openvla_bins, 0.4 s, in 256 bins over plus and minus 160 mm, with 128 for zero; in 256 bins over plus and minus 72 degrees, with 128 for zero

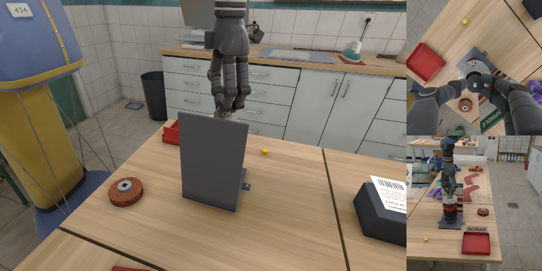R 48 -80 500, -2 84 54, 37 51 -78, 24, tips 0 -24 175, 15 22 177, -15 22 177. Camera 460, 1 -84 -54

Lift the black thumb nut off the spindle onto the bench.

129 112 118 128 128 128 17 128 118 134 128 136 132 128 137 132
